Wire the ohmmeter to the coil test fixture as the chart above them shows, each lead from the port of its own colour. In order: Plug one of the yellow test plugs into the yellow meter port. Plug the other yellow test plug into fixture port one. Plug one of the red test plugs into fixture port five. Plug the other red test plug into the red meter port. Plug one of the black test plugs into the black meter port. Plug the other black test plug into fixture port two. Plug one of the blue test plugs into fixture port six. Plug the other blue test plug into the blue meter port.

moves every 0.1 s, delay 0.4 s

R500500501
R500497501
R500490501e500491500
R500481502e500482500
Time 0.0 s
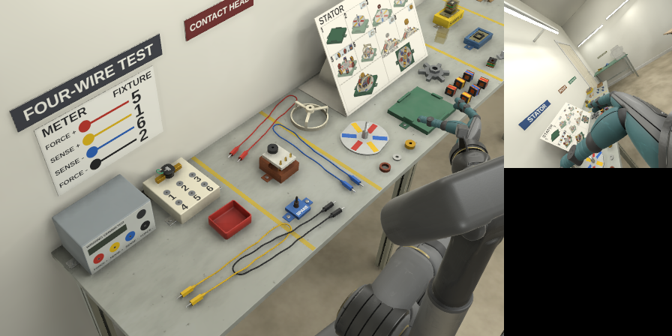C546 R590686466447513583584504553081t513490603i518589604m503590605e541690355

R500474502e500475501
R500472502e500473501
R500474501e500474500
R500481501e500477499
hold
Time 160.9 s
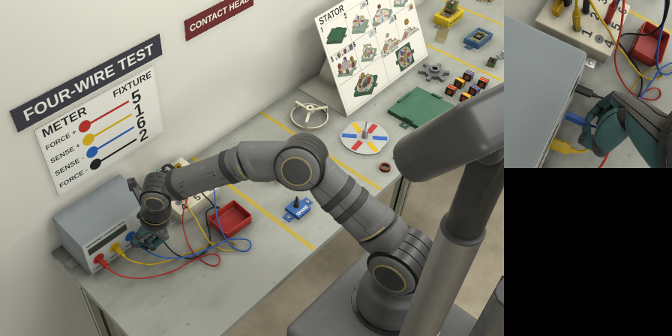C546 R432772447430569479562572532000t512533590i516545591m506538553e520690436

R499501502500500500500
hold
hold
hold
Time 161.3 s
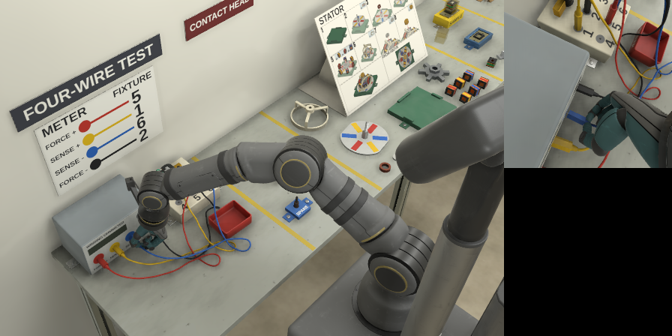C546 R431772448431569479562572532000t512534589i515548591m506538553e519691436

hold
hold
Ri503486492
Rt503506496i502491495m500499502
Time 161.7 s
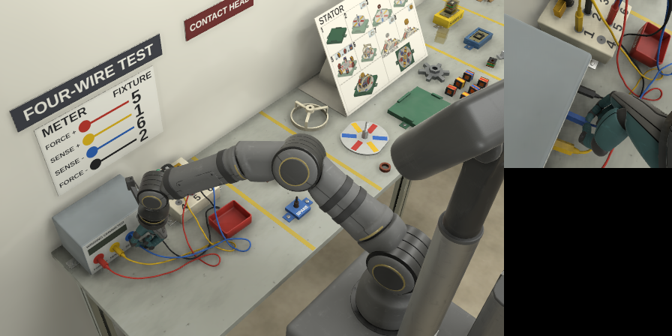C546 R431772448431569479562572532000t513533590i516546591m506538553e519690436

Rt502498500i500501499m500498506
Rt501492500i499507500m500500506
Rt501492501i499508500m500500506
Rt501492501i499507500m499500504
Rt500497501i499505500
hold
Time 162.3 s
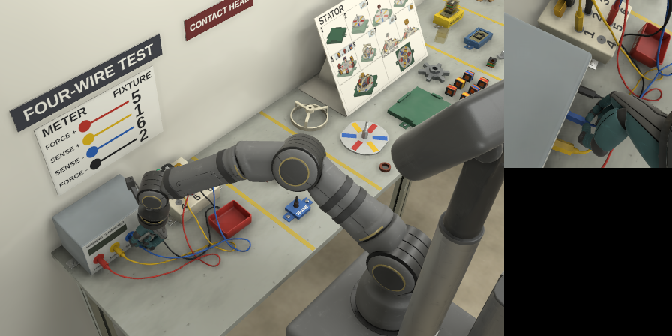C546 R431772448431569479562572532000t514531590i515549591m506536558e519690436

Rt500501500i500503500m500500501
Ri500502500
R502499501i500501500
R505496501
R509491502i499500501
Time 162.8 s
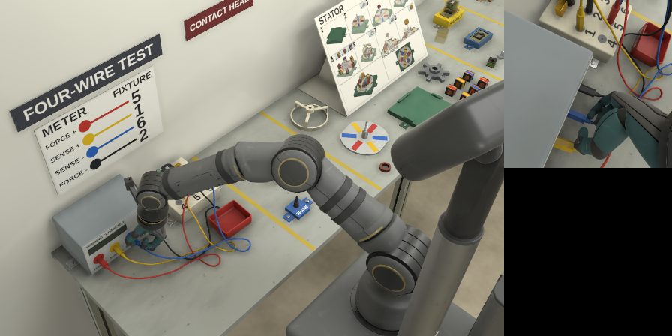C546 R430772447431569479562572532009t514525591i515556591m505536562e519690435

R516483503
R524474504i500499500
R534464505
R542457507t500495500i500503500
R550453509t499490501i499509500
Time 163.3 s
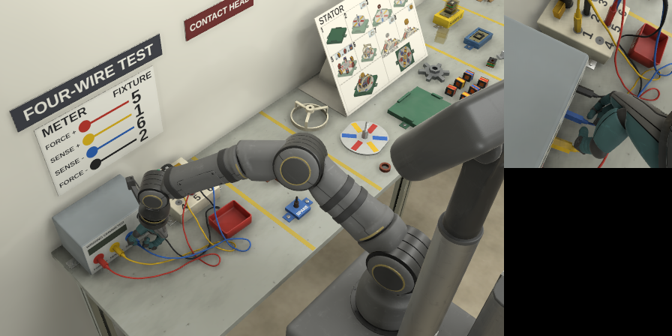C546 R433770448431569479562572532008t514525591i514556592m505536562e521688435

R556450511t498485502i498513500
R560450512t499485505i499516505
R563451513t499484509i499516510
R564455514t500488508i500511509
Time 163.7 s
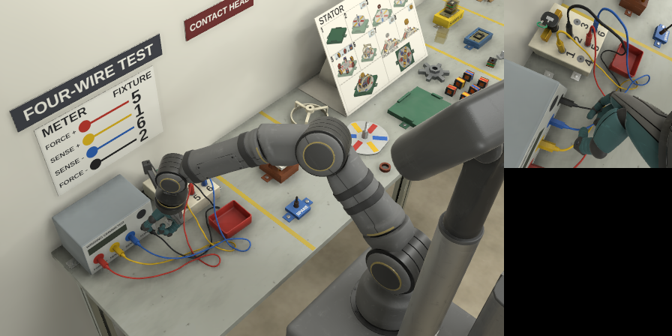C546 R443759449430569479562572532011t514523591i514557592m505536562e529679434

R565458514t500493505
R562464513
R558471512
R547479510
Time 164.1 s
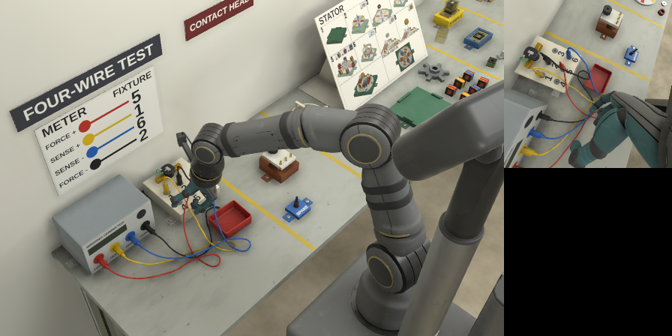C546 R466740454430569480562572532043t513502600i512579601m505536562e551663424

R536486508
R523492506
R513496504
R506499503
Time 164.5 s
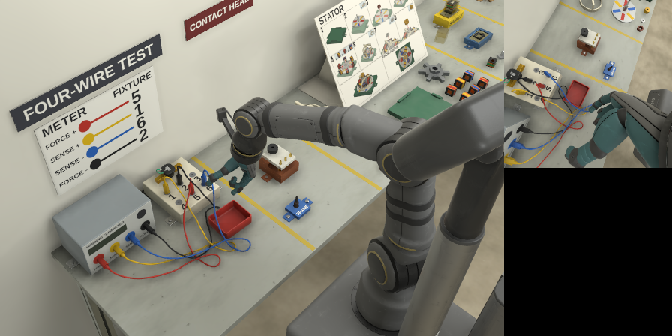C546 R486730458431569479562572532046t513500601i513580602m505536562e562659409

hold
hold
hold
hold
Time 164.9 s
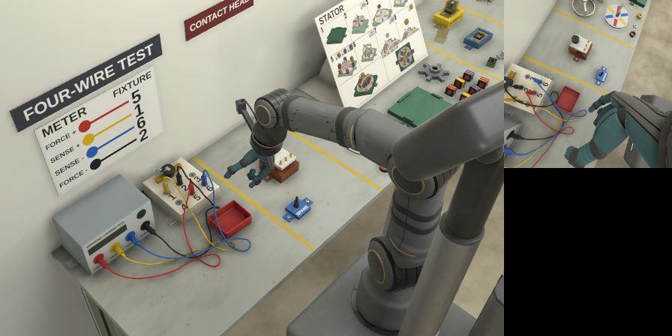C546 R492728459431569479562572532046t513500601i513580602m505536562e563659405

hold
hold
hold
hold
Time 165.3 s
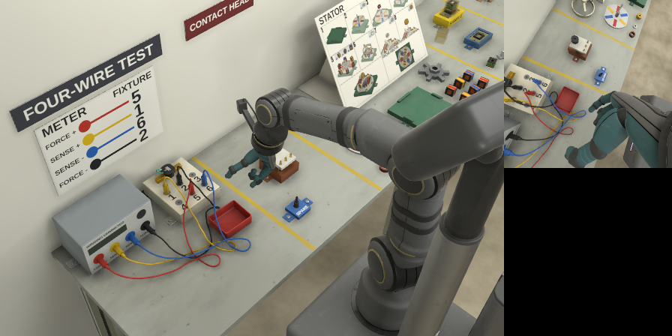C546 R492728460431569479562572532046t513500601i513580602m505536562e563659405

hold
hold
hold
hold
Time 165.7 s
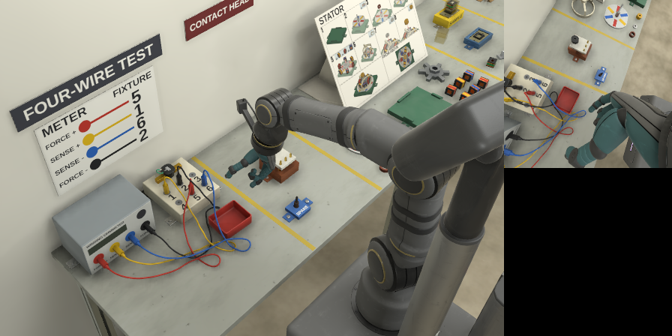C546 R492728460431569479562572532046t513500601i513580602m505536562e563659405

done
